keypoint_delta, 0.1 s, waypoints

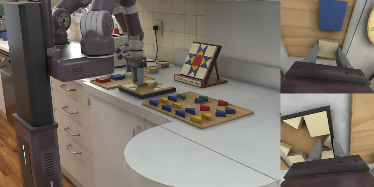R -28 461 1854, 0 100 -1, -55 1 83, 38. L -64 469 2101, 1 100 0, -49 0 87, 57. Base. Camera 499, -1 27 96, 100 4 0

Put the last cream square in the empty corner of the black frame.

R500500500498500504502500495 L500500501503500495498500503 B501500500
